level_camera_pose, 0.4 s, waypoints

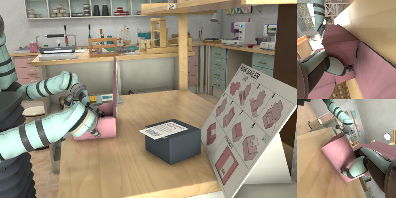R -177 338 877, 23 83 51, -13 -50 86, 14, tips 12 28 103, 18 54 104, 4 55 105. L -198 342 1075, 75 66 9, -18 7 98, 0, tips 13 -34 104, 18 -44 105, 4 -43 106. Base. Camera 1142, -1 26 97, 100 3 0
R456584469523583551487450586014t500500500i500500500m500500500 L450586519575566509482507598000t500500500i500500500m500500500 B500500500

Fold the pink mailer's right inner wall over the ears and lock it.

R456584469522582553486449585000t504525489i500488496m500489495 L450586519575566509483507598000t505473486i498523485m500513492
